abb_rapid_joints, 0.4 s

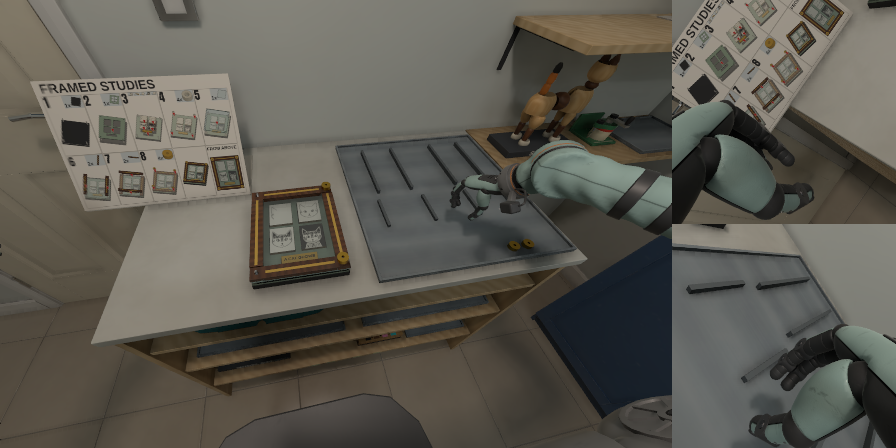R joints 24 90 -24 109 94 -54 28, 479 -398 90, 0 0 -100, 96 28 0, 33, tips 13 16 105, 20 62 105, 5 62 106. L joints 22 122 -31 112 129 -34 1, 436 442 177, 0 0 -100, -97 25 0, 11, tips 13 -23 104, 13 -56 105, 6 -36 62. Torso joints 241. Base. Head -12 42. Camera 139 -17 512, 63 -15 -76, -20 -98 3
T_ROB_R: MoveAbsJ [24.2,90.3,-23.6,109.1,94.2,-53.9,27.8], vmax, fine, tool0;
T_ROB_R: g_MoveTo 33.0;
T_ROB_R: Set_thumb [12.8,16.3,104.6];
T_ROB_R: Set_index [20.1,61.7,105.4];
T_ROB_R: Set_middle [5.3,62.0,105.5];
T_ROB_L: MoveAbsJ [22.5,121.7,-31.2,112.0,129.5,-34.4,1.3], vmax, fine, tool0;
T_ROB_L: g_MoveTo 10.5;
T_ROB_L: Set_thumb [12.6,-23.0,104.3];
T_ROB_L: Set_index [12.6,-55.9,105.0];
T_ROB_L: Set_middle [5.7,-36.4,62.1];
Set_torso [241.1];
Set_base [0.0,0.0,0.0];
Set_head [-11.5,42.5];

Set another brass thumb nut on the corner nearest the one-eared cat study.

T_ROB_R: MoveAbsJ [-2.2,97.6,-4.9,95.1,136.4,-52.7,-31.0], vmax, fine, tool0;
T_ROB_R: g_MoveTo 33.1;
T_ROB_R: Set_thumb [12.9,16.1,104.6];
T_ROB_R: Set_index [20.1,62.3,105.4];
T_ROB_R: Set_middle [5.3,61.9,105.5];
T_ROB_L: MoveAbsJ [22.3,121.7,-31.0,112.0,129.2,-34.5,1.6], vmax, fine, tool0;
T_ROB_L: g_MoveTo 10.3;
T_ROB_L: Set_thumb [12.7,-23.3,103.9];
T_ROB_L: Set_middle [5.7,-36.4,62.2];
Set_base [0.0,-0.1,0.0];
